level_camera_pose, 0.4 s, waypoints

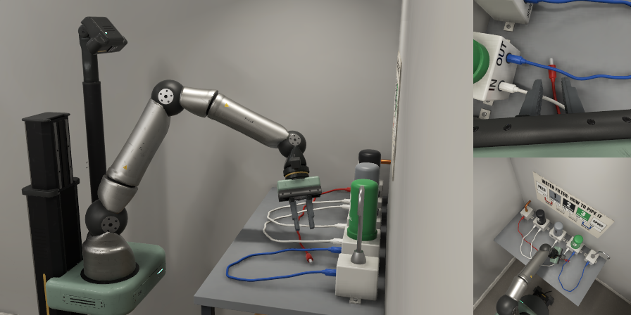R 173 509 1293, 11 83 -55, -99 11 -3, 27. Base. Camera 593, 0 25 97, 100 0 0
R543627573511583445401511497027 B500500500

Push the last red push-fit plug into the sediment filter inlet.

R547637572490582444401485496021
